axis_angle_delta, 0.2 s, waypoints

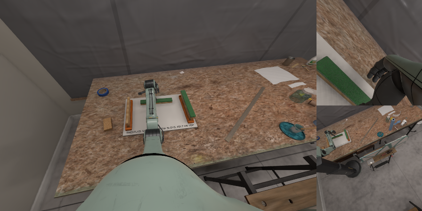R 796 -84 909, -1 -26 -97, 100 -3 0, 71, tips 19 11 149, 28 102 150, 5 101 150, -16 102 146. Base. Head -8 50. Camera 107 -11 1604, 63 -9 -77, -14 -99 0

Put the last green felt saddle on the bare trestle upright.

position: 0.0 0.1 0.0; rotation: -0.46 -0.78 0.42 0.5; gripper: 7.2; thumb: 0.0 0.0 0.0; index: 0.0 0.0 0.0; middle: 0.0 0.0 0.0; ring: 0.0 0.0 0.0
base: 0.0 0.0 0.1
head: -0.1 -0.1
